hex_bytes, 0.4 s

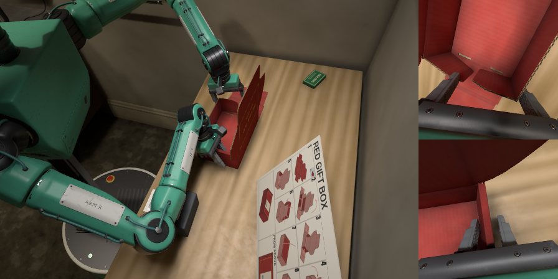R -23 874 562, 44 86 -25, -38 -7 -92, 33. L 14 842 806, 23 97 -5, -95 23 21, 101. Base. Camera 905, -7 80 60, 100 8 0

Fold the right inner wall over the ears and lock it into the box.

7FD82480D71980577EC52800800800800800800154800800800
